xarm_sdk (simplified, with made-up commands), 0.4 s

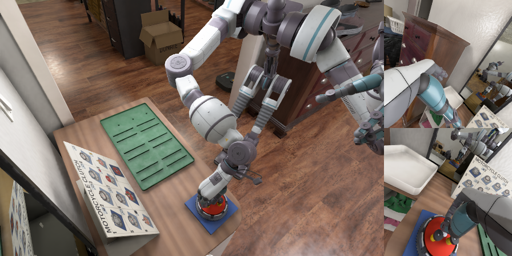R 791 211 93, 4 0 -100, 93 -36 4, 6, tips 28 40 152, 24 75 155, 9 55 79. L 599 408 557, 67 -50 -54, -64 -76 -9, 119, tips 21 14 152, 30 -130 154, 6 -130 154. Base. Camera 1135 362 899, -54 -41 -73, -64 76 5
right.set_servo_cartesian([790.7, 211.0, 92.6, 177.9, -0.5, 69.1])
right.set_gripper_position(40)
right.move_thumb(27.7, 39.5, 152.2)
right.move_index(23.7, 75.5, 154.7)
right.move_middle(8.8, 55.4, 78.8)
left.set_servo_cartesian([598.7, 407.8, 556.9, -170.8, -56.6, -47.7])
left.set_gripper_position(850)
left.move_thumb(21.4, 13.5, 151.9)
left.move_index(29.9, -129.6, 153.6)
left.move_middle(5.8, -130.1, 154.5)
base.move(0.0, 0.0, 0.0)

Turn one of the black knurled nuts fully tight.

right.set_servo_cartesian([790.9, 211.8, 92.7, 177.9, -0.5, 69.0])
right.set_gripper_position(44)
right.move_thumb(26.3, 38.2, 152.3)
right.move_index(23.7, 76.1, 154.6)
right.move_middle(8.8, 55.5, 78.8)
left.set_servo_cartesian([597.9, 407.5, 557.4, -170.7, -56.6, -47.7])
base.move(-0.1, 0.2, 0.0)
